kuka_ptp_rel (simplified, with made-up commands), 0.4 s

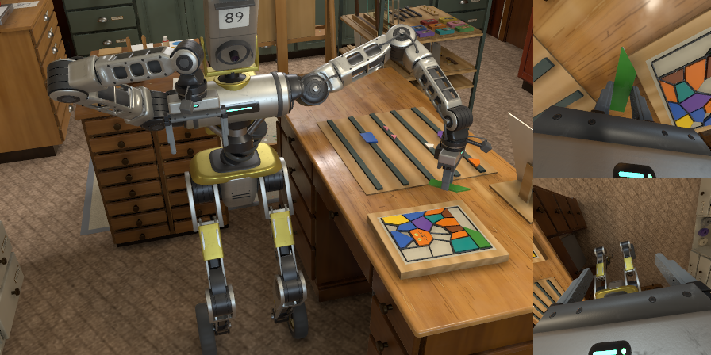R joints 136 39 -97 111 -48 98 -107, 318 -126 352, 0 0 -100, 0 -100 0, 110. L joints 25 113 -57 99 -72 59 34, 256 575 72, -1 0 -100, 71 -70 -1, 30. Torso joints 346. Base. Camera 1397 -177 931, -83 16 -54, 22 98 -5

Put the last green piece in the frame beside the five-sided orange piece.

R: PTP_REL {A1 0.00, A2 0.07, A3 -0.01, A4 0.07, A5 -0.01, A6 -0.02, A7 0.00}
L: PTP_REL {A1 -0.45, A2 -18.81, A3 17.81, A4 -11.21, A5 -14.17, A6 16.76, A7 -28.73}
L: GRIP(26.1)
